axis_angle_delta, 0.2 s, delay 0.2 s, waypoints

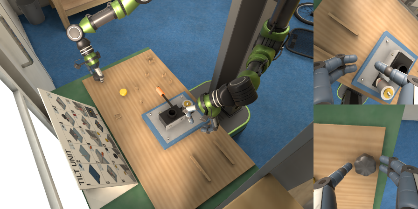R 674 -240 37, 0 0 -100, 14 -99 0, 61, tips 0 -40 145, 12 39 146, -12 38 146. L 468 298 117, 35 5 -93, 48 -86 14, 34, tips 0 26 130, 12 -25 130, -12 -25 130. Base. Camera 792 575 886, -27 -49 -83, -85 53 -4

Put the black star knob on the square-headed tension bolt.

right position: 0.0 -0.1 0.0; rotation: -0.01 -0.13 -0.99 0.9; thumb: 0.0 0.0 0.0; index: 0.0 0.0 0.0; middle: 0.0 0.0 0.0
left position: 4.7 11.1 -2.9; rotation: 0.22 -0.77 0.59 22.7; gripper: 3.5; thumb: 0.0 0.1 0.0; index: 0.0 0.0 0.0; middle: 0.0 0.0 0.0
base: 0.0 0.0 0.0
